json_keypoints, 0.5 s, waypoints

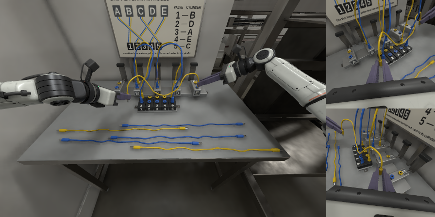R 679 -201 143, 40 68 -61, 87 -50 1, 12. L 561 172 141, 72 -32 -61, -42 -91 -2, 12. Base. Head 0 43. Camera 153 0 443, 73 0 -68, 0 -100 0
{"right": {"points": [631.1, -282.8, 216.3, 664.6, -192.7, 142.8, 692.7, -208.7, 143.0]}, "left": {"points": [474.4, 210.1, 214.4, 554.6, 157.0, 140.8, 568.2, 186.5, 141.5]}, "base": [0.0, 0.0, 0.000], "head": [0.000, 0.749]}

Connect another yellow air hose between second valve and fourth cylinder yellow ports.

{"right": {"points": [684.4, -206.5, 193.5, 744.3, -115.1, 142.2, 765.2, -133.0, 142.0]}, "left": {"points": [491.9, 100.1, 163.3, 598.9, 75.8, 112.8, 601.6, 103.0, 112.7]}, "base": [0.1, 0.0, 0.000]}
